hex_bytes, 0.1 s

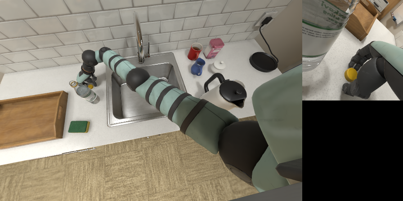R -408 598 340, 0 100 1, -96 0 -27, 40, tips 15 20 124, 23 74 125, 5 75 125, -13 75 122, -34 75 109. Base. Camera 614, 0 93 37, 100 0 0

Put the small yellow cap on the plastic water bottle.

7FE7F37F680980D81A95E800800800800800800800800800800800800800800800800800800
